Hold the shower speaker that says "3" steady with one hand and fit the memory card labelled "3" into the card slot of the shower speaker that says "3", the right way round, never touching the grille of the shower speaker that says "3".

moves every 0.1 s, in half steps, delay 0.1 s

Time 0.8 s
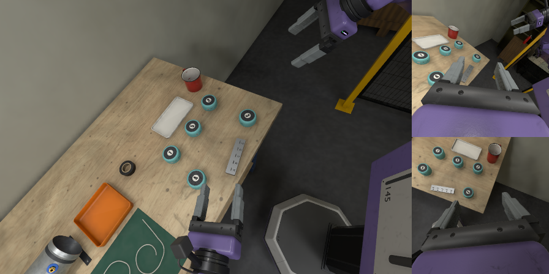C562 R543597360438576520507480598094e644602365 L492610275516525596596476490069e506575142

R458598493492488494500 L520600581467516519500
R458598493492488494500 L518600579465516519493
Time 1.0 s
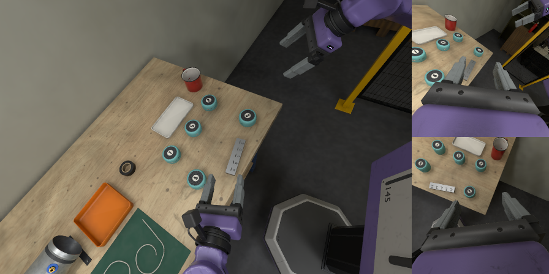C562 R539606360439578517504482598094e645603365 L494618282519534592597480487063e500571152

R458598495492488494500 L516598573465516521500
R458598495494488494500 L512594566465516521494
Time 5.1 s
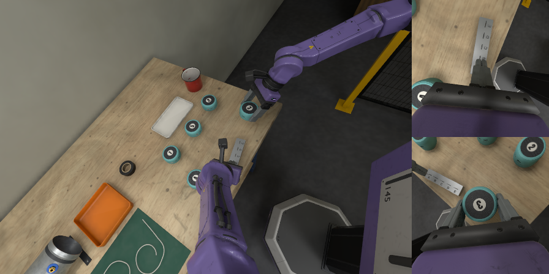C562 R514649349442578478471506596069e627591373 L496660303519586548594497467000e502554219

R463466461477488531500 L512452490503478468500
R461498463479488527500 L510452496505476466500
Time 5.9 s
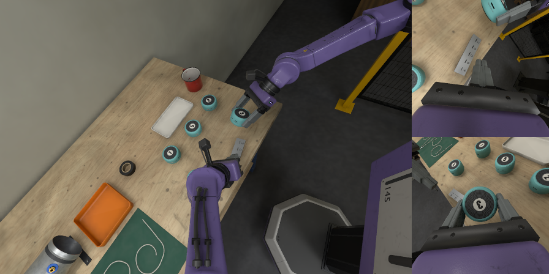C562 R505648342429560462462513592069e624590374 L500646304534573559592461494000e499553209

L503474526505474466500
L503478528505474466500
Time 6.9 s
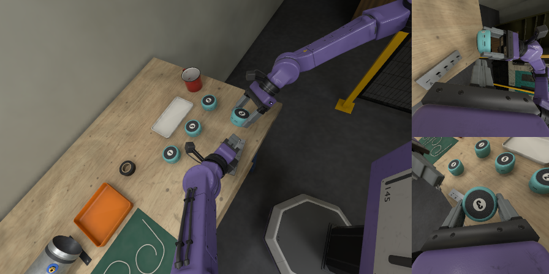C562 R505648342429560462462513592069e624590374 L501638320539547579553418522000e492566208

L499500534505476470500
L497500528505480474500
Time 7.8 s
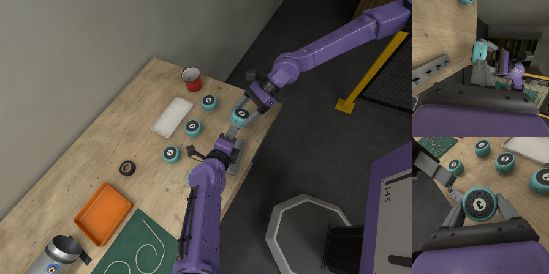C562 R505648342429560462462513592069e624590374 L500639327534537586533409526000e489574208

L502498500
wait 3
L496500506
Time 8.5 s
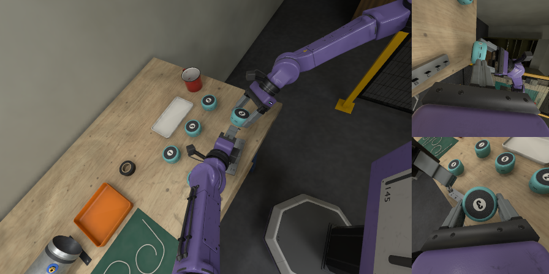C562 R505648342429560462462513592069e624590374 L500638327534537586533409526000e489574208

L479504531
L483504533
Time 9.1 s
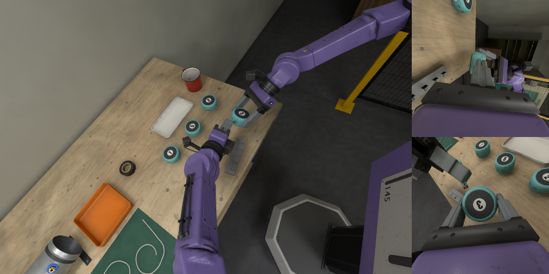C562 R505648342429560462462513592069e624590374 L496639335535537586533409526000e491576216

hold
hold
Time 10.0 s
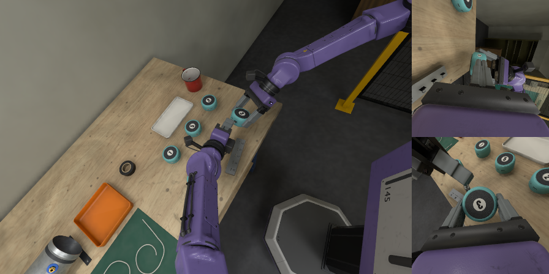C562 R505648342429560462462513592069e624590374 L498640336534537586533409526000e491577217

L506502504
L504502502
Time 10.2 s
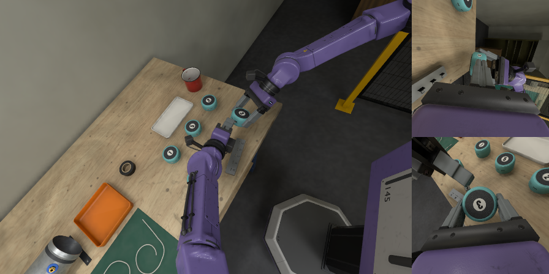C562 R505648342429560462462513592069e624590374 L498641336534537586533409526000e491577217

hold
L500500500
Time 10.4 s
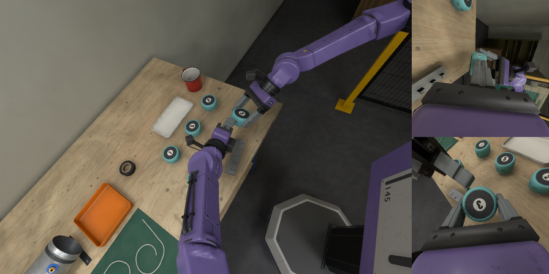C562 R505648342429560462462513592069e624590374 L498641337534537586533409526000e491577218

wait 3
L504502502
L508504504
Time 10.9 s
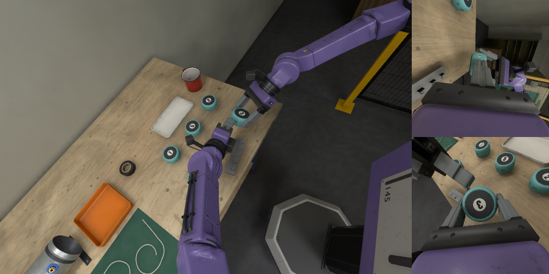C562 R505648342429560462462513592069e624590374 L498641337534537586533409526000e491578218

L512506508
L514506508
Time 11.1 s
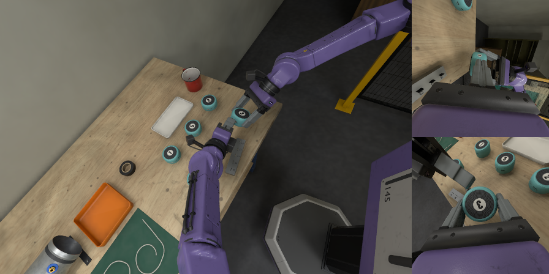C562 R505648342429560462462513592069e624590374 L499641337534537586533409526000e491578218

L514506508
L512506506
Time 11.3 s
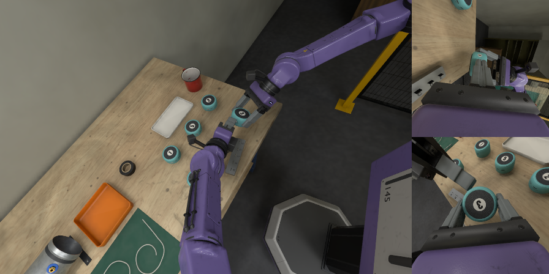C562 R506648342429560462462513592069e624590374 L500642338534537586533409526000e492578219

hold
L510504504
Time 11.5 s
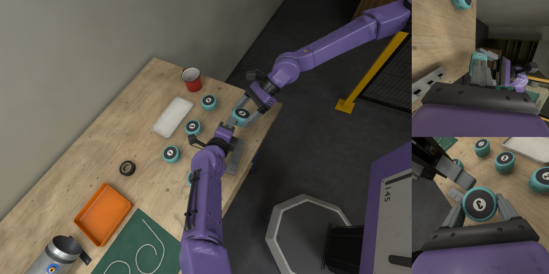C562 R506648342430560462462513592069e624591374 L500642338534537586533409526000e492578219

L506502502
L504500500
L500498498
L498498498
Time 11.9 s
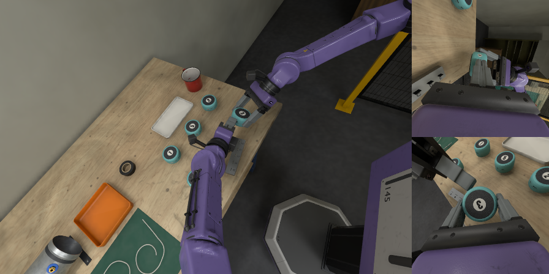C562 R506648342430560462462513592069e624591374 L500642338534537586533409526000e492579219

L498498498
hold
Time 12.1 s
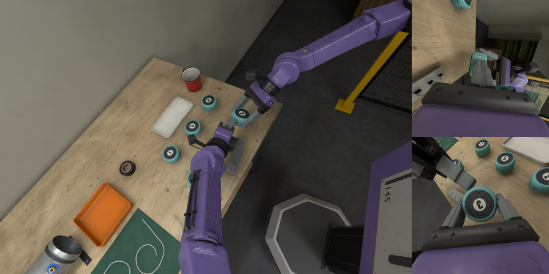C562 R506648342429560462462513592069e624590374 L500642338534537586533409526000e492578219

hold
L500500500500500500514
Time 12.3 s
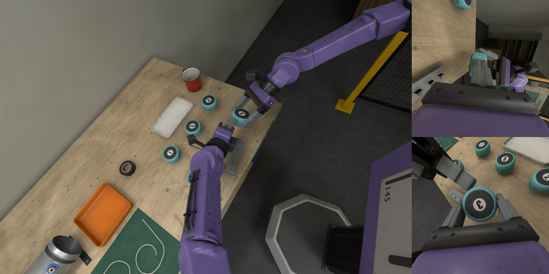C562 R505648342429560462462513592069e624590374 L499642337534537586533409526000e492578219

hold
hold
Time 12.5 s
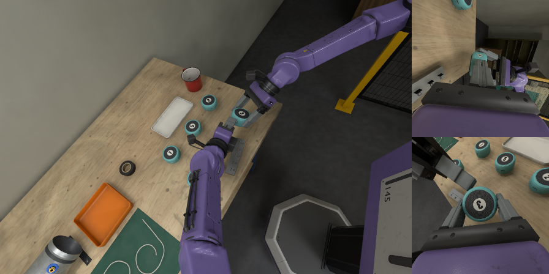C562 R505648342429560462462513592069e624590374 L499642338534537586533409526014e492578219

hold
L500498496
L490492488
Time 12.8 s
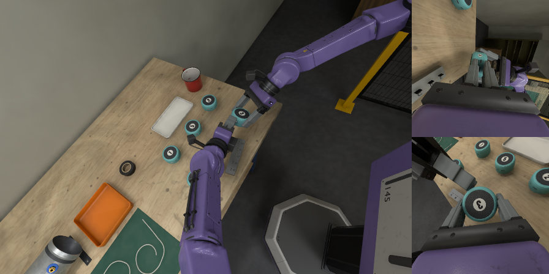C562 R505648342429560462462513592069e624590374 L500642337534537586533409526014e492578219

L477486473
L465480457500504506500e491478462
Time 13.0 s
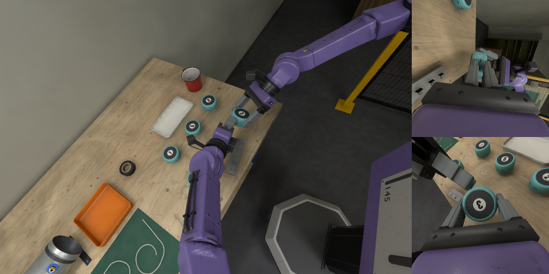C562 R505648342429560462462513592069e624590374 L499641336534537586533409526014e491578218

R502496500500500498500 L460480441500508512507
R514486508504502492500 L458478429499514518500
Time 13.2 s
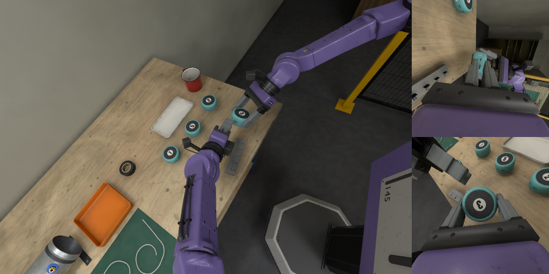C562 R505648342429560462462513592069e624590374 L495639332535538586535410526016e491576215

R527476519510504486500 L460480423497516520506
R539480531517508479500 L462480419497518522500
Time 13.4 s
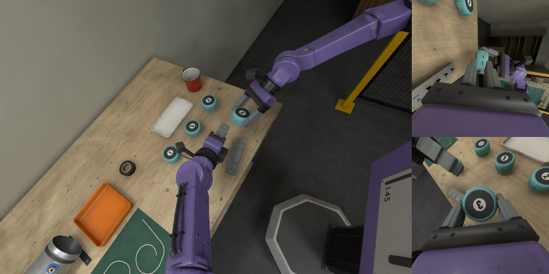C562 R506647342431562463463513592069e624590374 L492637326536540584541412525027e490573211

R541496537521510473500 L465482417497516520507
R535530539523512467500 L466484421497514518500
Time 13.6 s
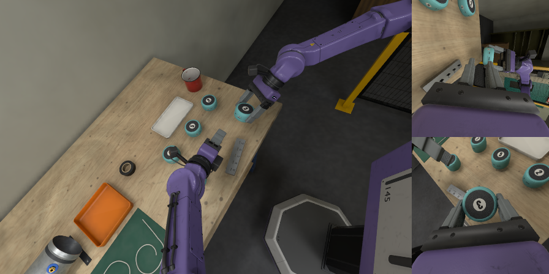C562 R511645346435570470467509594069e628592373 L488635317537544582549416523034e490568204

R525562537523512465500 L468486429498512514506
R513588530523512467500 L476490441498510512500
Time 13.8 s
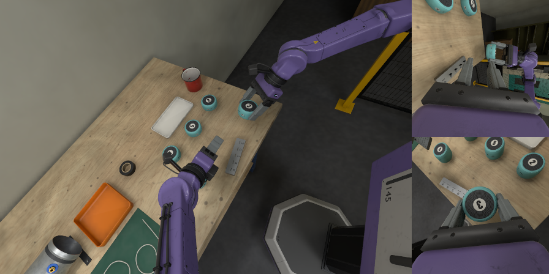C562 R513648349440577476470507595069e628591373 L485634312538546580553418522040e490566202

R505598524519510473500 L481492453498508508500
R500588514513506482500 L491494472498506506500
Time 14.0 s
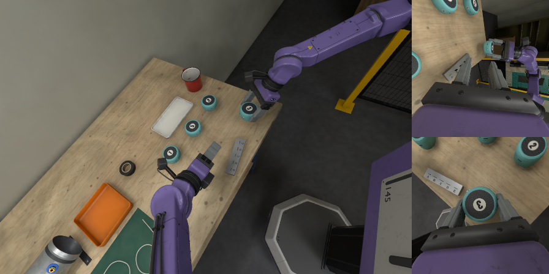C562 R514656351448584483474503596069e624589374 L483633307538547579556420521040e491564198

R496568508506504490500
R496544504
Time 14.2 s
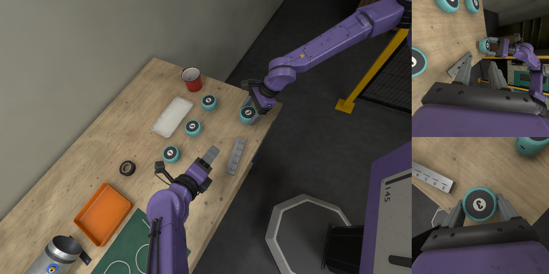C562 R514665353453587487476501597069e616586375 L482633304539549578558421520040e491562196

R498524502502500500500
L500500500
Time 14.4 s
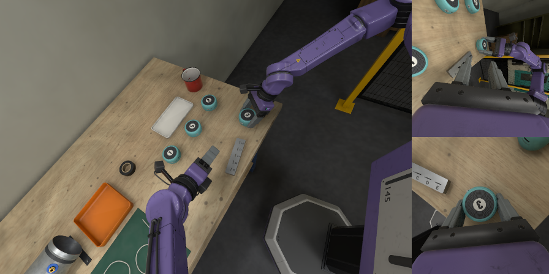C562 R513668353453587488476501597069e615586375 L482633304539549578558421520040e491562196

R500502500
hold
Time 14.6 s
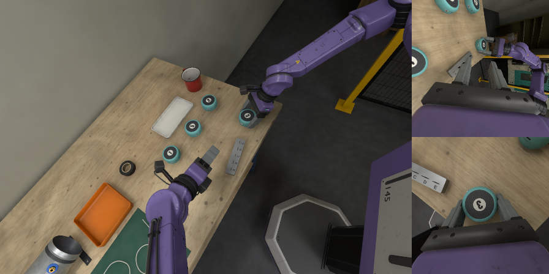C562 R513668353453587488476500597069e615586375 L482633304539549578558421520040e491562196

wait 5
L498500500
hold
hold
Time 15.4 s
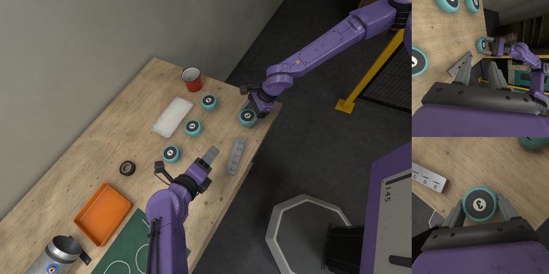C562 R513668353453587488476500597069e614586375 L482633304539549578558421520040e491562196

hold
R500500500500500500524
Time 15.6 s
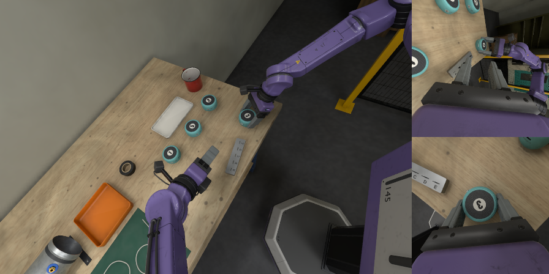C562 R513668353453587488476500597069e615586375 L482633304539549578558421520040e491562196

hold
hold
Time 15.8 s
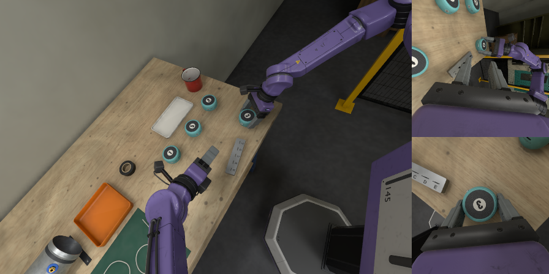C562 R513668353453587488476500597087e615586375 L482633304539549578558421520040e491562196

hold
R502496500
R510478500
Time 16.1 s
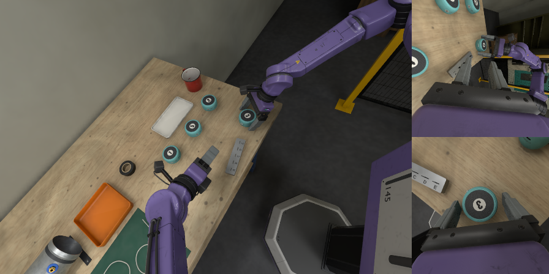C562 R513668353453587488476500597093e614586375 L482633304539549578558421520040e491562196

R518454503
R526428507 L502500500
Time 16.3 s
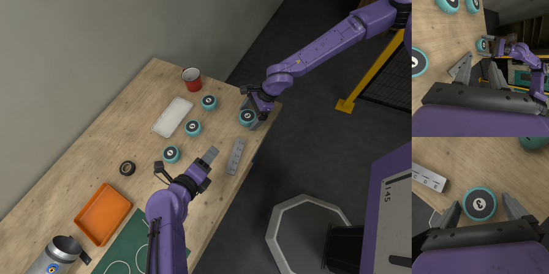C562 R514668353453587488476500597093e615586375 L482633304539549578558421520040e491562196

R532412507
R534406507
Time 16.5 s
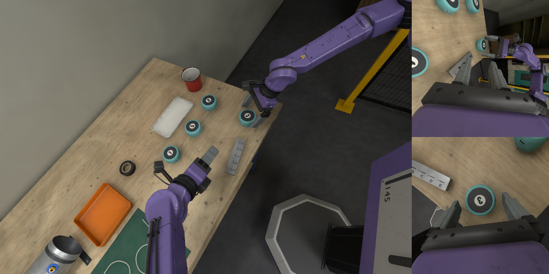C562 R517660354453587488476500597093e624589374 L482633304539549578558421520040e491562196

R534410507
R530422507
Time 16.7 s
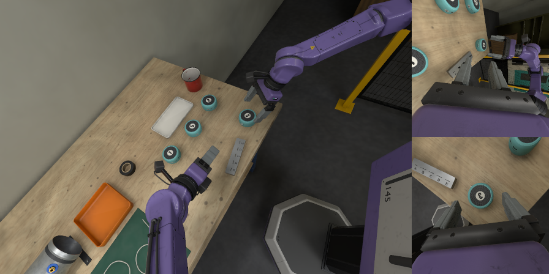C562 R520651355452587488476500597093e629591373 L482633304539549578558421520040e491562196

R524438505
R514462502
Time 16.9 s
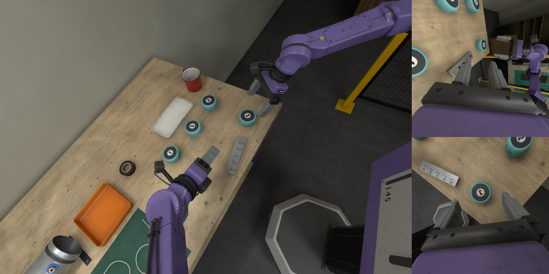C562 R522644355452587488476500597093e632594372 L482633304539549578558421520040e491562196

hold
hold
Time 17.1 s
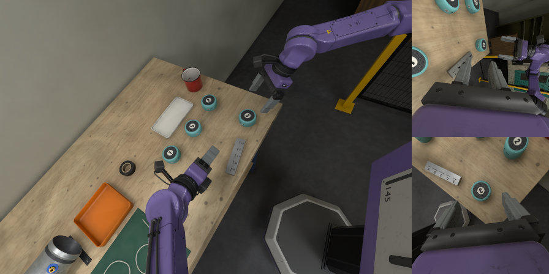C562 R524641355453587488476500597093e633594371 L482633304539549578558421520040e491562196

hold
hold
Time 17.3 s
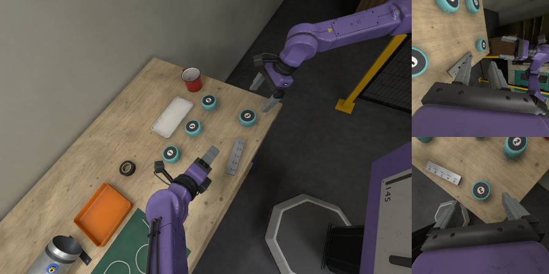C562 R524641355453587488476500597093e633594371 L482633304539549578558421520040e491562196

hold
hold
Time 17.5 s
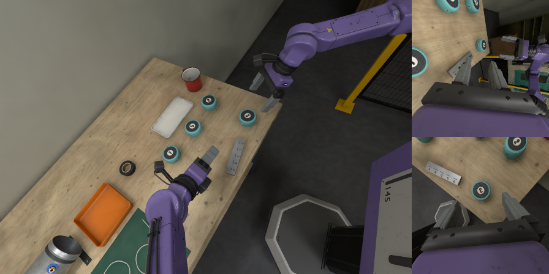C562 R524641356453587488476500597093e633594371 L482633304539549578558421520040e491562196

hold
hold
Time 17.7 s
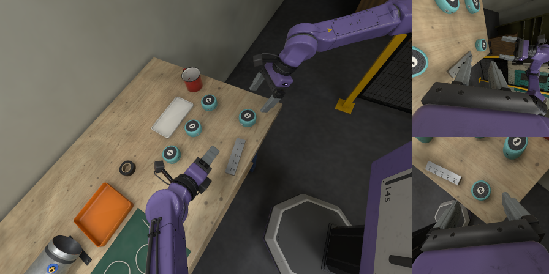C562 R524641355453587488476500597093e633594371 L482633304539549578558421520040e491562196

hold
hold
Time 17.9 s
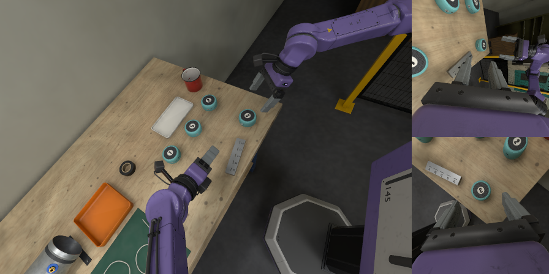C562 R524641356453587488476500597093e633594371 L482633304539549578558421520040e491562196

hold
hold
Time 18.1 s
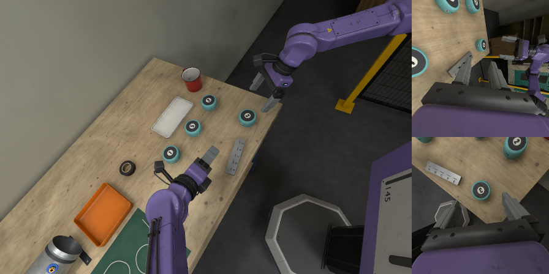C562 R524641356453587488476500597093e633594371 L482633304539549578558421520040e491562196

done
